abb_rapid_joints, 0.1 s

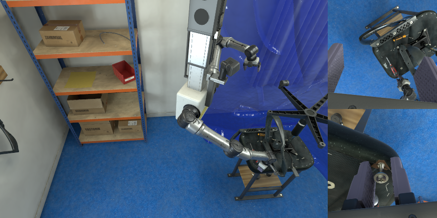R joints 68 -1 -99 35 -96 67 60, 634 -29 104, 0 0 -100, -36 -93 0, 24. L joints 35 124 -5 128 115 -90 -66, 282 451 640, 25 22 -94, 97 -9 24, 94. Torso joints 373. Base. Camera 385 -1086 1585, -37 60 -72, 86 51 -1
T_ROB_R: MoveAbsJ [67.8,-1.5,-99.1,34.7,-96.2,67.2,60.4], vmax, fine, tool0;
T_ROB_R: g_MoveTo 24.2;
T_ROB_L: MoveAbsJ [34.8,124.4,-4.7,128.0,114.9,-89.9,-66.5], vmax, fine, tool0;
T_ROB_L: g_MoveTo 94.0;
Set_torso [372.8];
Set_base [0.0,0.0,0.0];

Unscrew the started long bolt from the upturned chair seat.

T_ROB_R: MoveAbsJ [67.6,-1.3,-98.5,34.9,-96.8,67.3,88.0], vmax, fine, tool0;
Set_base [0.1,0.0,0.0];
